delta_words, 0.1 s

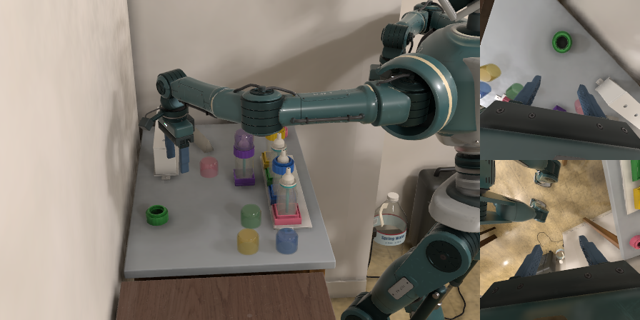R 400 770 1576, -1 100 0, -99 -1 17, 72. L -159 812 1373, 0 100 0, -49 0 87, 72. Base. Camera 962, 0 51 86, 100 0 0

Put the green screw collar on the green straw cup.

R right 0 L left 35 down 37 near 29 ccw 14 B500500500
